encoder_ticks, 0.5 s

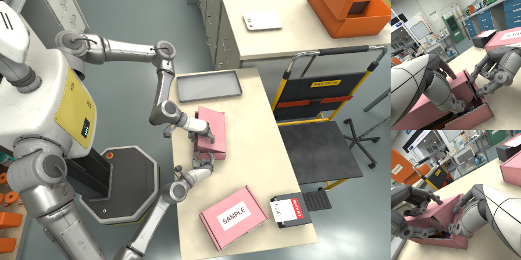R joints 21 55 -57 116 -11 -19 142, 560 -102 840, 12 91 -39, 98 -17 -8, 16, tips 15 28 134, 18 73 135, 7 47 74, -11 44 66. L joints 59 32 -83 121 7 -83 98, 567 -55 865, 24 -18 -95, -95 16 -27, 38, tips 13 -13 134, 16 -89 135, 7 -47 78, -11 -44 70. Torso joints 674. Base. Camera 482 -462 1728, 5 48 -88, 99 -11 0
2287,2676,1394,3364,1923,1830,3661,16,15,28,134,18,73,135,7,47,74,-11,44,66,2723,2408,1105,3424,2126,1105,3167,38,13,-13,134,16,-89,135,7,-47,78,-11,-44,70,674,0,0,2048

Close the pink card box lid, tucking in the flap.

2311,2742,1388,3390,1923,1841,3685,19,15,28,134,16,75,135,7,47,79,-11,44,70,2723,2403,1114,3428,2167,1090,3167,40,12,-13,133,16,-90,135,7,-47,79,-11,-44,70,673,0,0,2048
